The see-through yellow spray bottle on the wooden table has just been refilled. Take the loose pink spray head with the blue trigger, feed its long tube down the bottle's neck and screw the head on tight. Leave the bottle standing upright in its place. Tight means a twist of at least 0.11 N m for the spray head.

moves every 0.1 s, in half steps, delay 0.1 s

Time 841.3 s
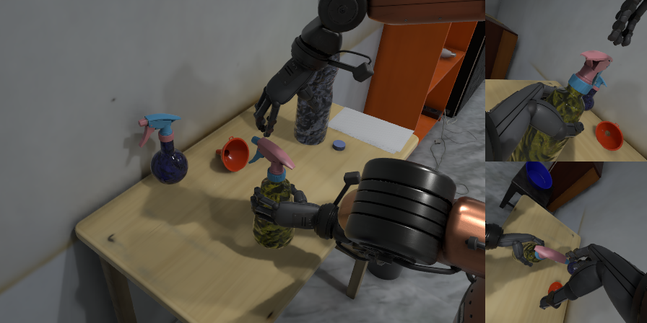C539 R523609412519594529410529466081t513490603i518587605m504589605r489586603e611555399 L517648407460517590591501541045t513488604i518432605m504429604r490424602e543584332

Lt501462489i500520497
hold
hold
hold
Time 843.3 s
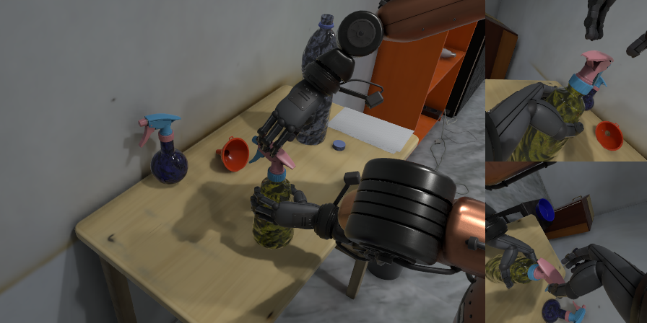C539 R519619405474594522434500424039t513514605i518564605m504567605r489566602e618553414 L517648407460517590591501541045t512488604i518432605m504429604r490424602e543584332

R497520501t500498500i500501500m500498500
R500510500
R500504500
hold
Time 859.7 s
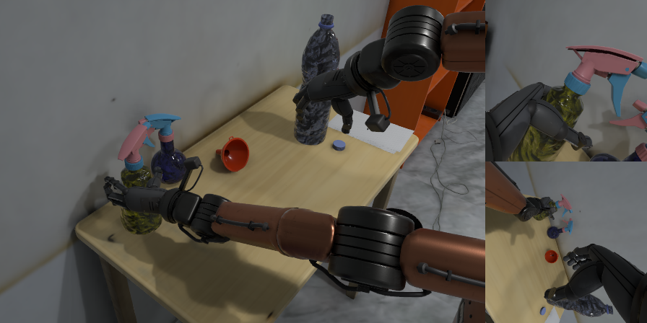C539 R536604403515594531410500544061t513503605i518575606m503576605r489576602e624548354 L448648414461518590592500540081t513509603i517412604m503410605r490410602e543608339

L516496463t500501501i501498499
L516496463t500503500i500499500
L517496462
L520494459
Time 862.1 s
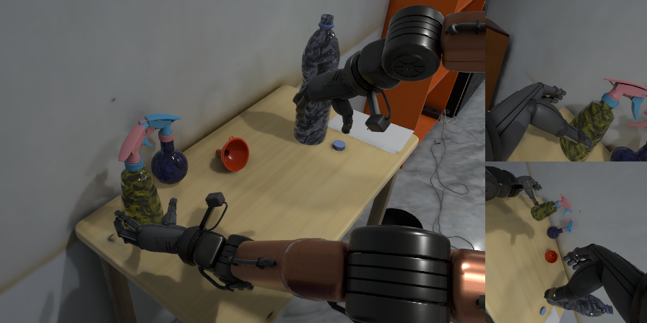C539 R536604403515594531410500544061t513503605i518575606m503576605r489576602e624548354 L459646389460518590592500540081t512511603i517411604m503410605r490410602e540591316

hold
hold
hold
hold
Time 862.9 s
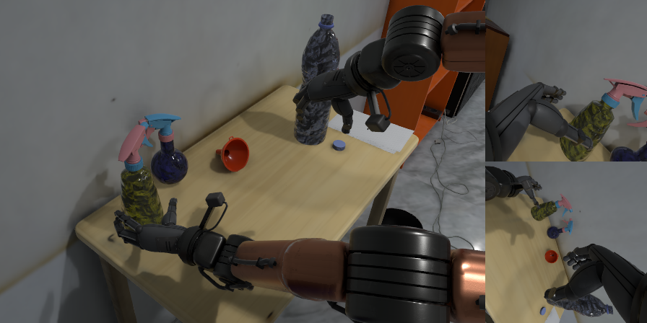C539 R536604403515594531410500544061t513503605i518575606m503576605r489576602e624548354 L459646389460518590592500540081t512511603i517411604m503410605r490410602e540591316

hold
hold
hold
hold
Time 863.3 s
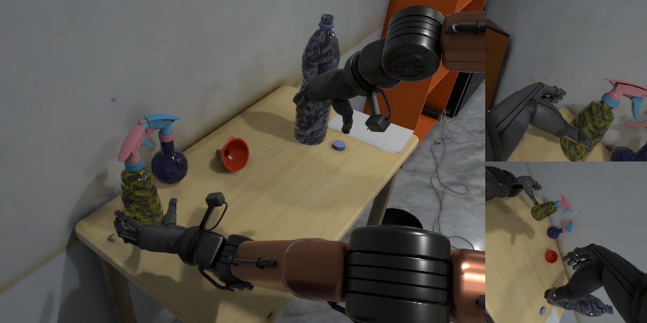C539 R536604403515594531410500544061t513503605i518575606m503576605r489576602e624548354 L459646389460518590592500540081t512511603i517411604m503410605r490410602e540591316

hold
hold
hold
hold
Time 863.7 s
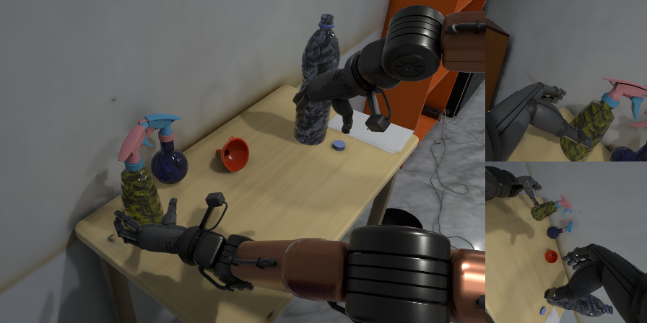C539 R536604403515594531410500544061t513503605i518575606m503576605r489576602e624548354 L459646389460518590592500540081t512511603i517411604m503410605r490410602e540591316

hold
hold
hold
hold
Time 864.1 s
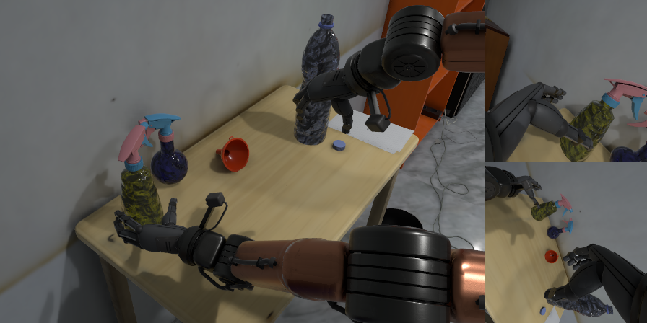C539 R536604403515594531410500544061t513503605i518575606m503576605r489576602e624548354 L459646389460518590592500540081t512511603i517411604m503410605r490410602e540591316

hold
hold
hold
hold
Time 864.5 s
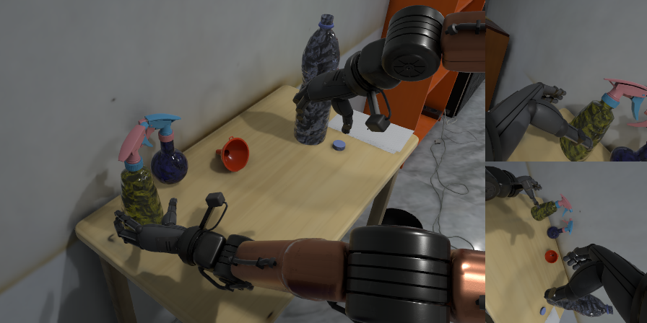C539 R536604403515594531410500544061t513503605i518575606m503576605r489576602e624548354 L459646389460518590592500540081t512511603i517411604m503410605r490410602e540591316

hold
hold
hold
hold
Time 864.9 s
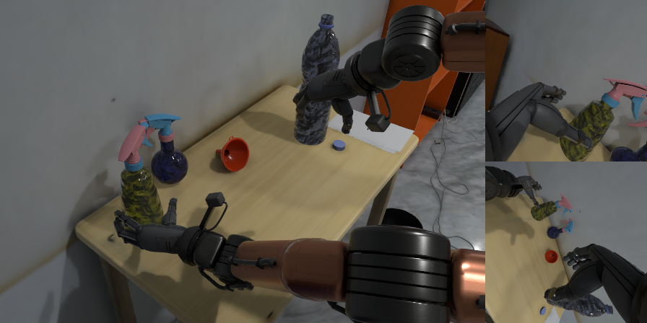C539 R536604403515594531410500544061t513503605i518575606m503576605r489576602e624548354 L459646389460518590592500540081t512511603i517411604m503410605r490410602e540591316

hold
hold
hold
hold
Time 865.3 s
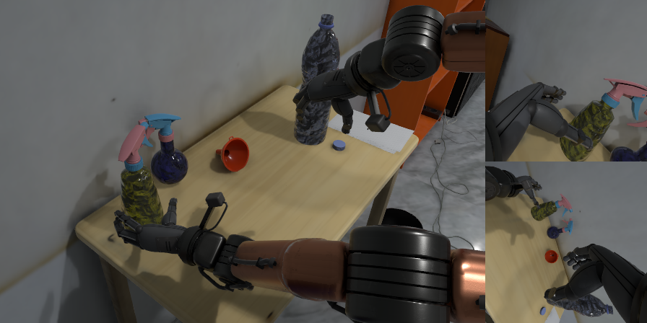C539 R536604403515594531410500544061t513503605i518575606m503576605r489576602e624548354 L459646389460518590592500540081t512511603i517411604m503410605r490410602e540591316

hold
hold
hold
hold
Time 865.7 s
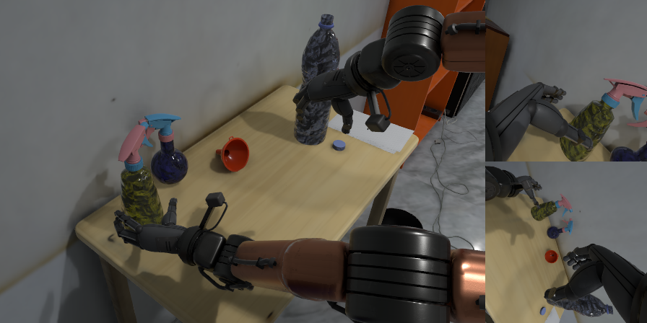C539 R536604403515594531410500544061t513503605i518575606m503576605r489576602e624548354 L459646389460518590592500540081t512511603i517411604m503410605r490410602e540591316

hold
hold
hold
hold
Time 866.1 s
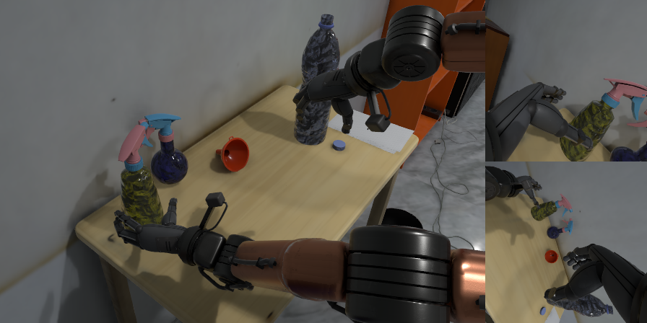C539 R536604403515594531410500544061t513503605i518575606m503576605r489576602e624548354 L459646389460518590592500540081t512511603i517411604m503410605r490410602e540591316

hold
hold
hold
hold
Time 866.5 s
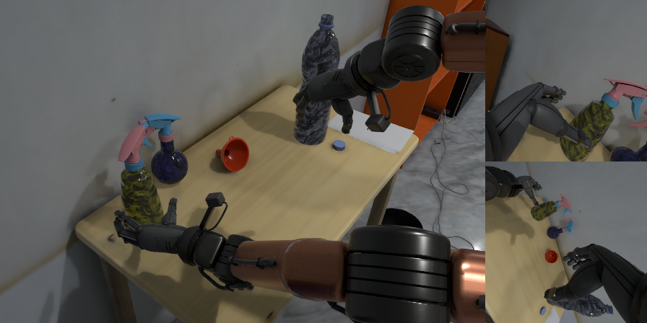C539 R536604403515594531410500544061t513503605i518575606m503576605r489576602e624548354 L459646389460518590592500540081t512511603i517411604m503410605r490410602e540591316

done
